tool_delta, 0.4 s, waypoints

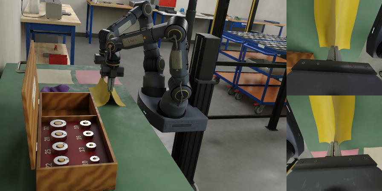R -160 535 1587, 0 100 0, -96 0 -29, 2. L -101 535 1394, 0 100 0, 96 0 29, 2. Base. Camera 616, 5 37 93, 99 -12 0

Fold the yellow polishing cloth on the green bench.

R499534460500500500498 L500466461500500500498 B500500500
